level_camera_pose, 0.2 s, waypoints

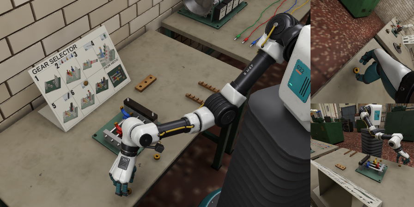R -88 1056 607, 0 100 0, -39 0 -92, 39, tips 15 20 125, 23 74 126, 6 74 126, -10 40 66, -21 39 59. Base. Camera 1954, 1 72 69, 100 -1 0
R478764402500600500461500408039t500500500i500500500m500500500r500500500l500500500 B500500500

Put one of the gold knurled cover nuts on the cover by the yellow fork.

R478769402500600500459500409040t500498500i500501500m500501500r500501500l501500499
